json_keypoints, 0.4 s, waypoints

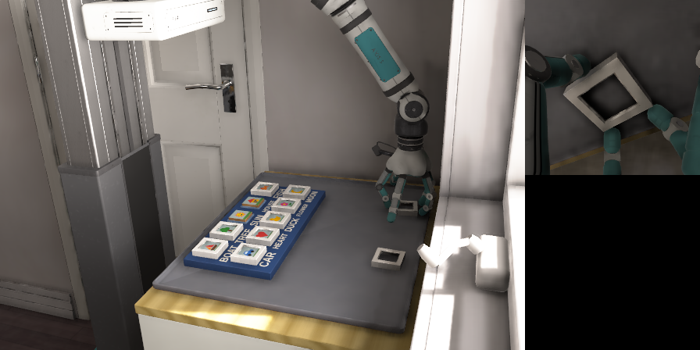R 657 131 24, 0 0 -100, 99 12 0, 72, tips 0 -44 147, 110 -35 132, 26 35 147, -26 35 147, -113 -36 129. Camera 790 -1118 612, -35 86 -37, 93 36 -6
{"arm": {"points": [657.7, 131.2, 144.0, 611.8, 125.7, 24.2, 702.7, 137.2, 23.9], "thumb": [0.0, -43.8, 146.5], "index": [109.6, -35.4, 132.2], "middle": [26.0, 35.3, 146.8], "ring": [-26.0, 35.2, 147.1], "little": [-113.0, -36.4, 129.1]}}

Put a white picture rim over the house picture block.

{"arm": {"points": [658.1, 131.2, 142.8, 616.1, 126.2, 22.9, 699.4, 136.7, 22.7], "thumb": [0.0, -39.8, 146.5], "index": [113.2, -36.5, 128.6], "middle": [23.0, 31.8, 146.8], "ring": [-22.5, 30.7, 147.1], "little": [-113.2, -36.4, 129.4]}}
